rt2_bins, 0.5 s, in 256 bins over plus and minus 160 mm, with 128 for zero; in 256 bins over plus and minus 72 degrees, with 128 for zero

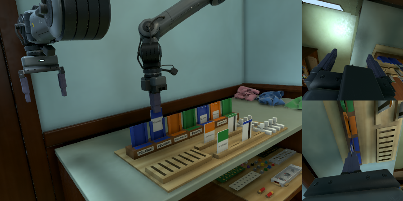R 424 -67 154, 0 0 -100, -100 0 0, 1. L 526 277 259, 0 0 -100, 0 -100 0, 94. Base. Camera -225 380 349, 82 -54 -20, -56 -82 -9

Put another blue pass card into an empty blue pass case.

0 128 128 107 128 128 128 255 128 128 128 128 128 128 0 128 128 128
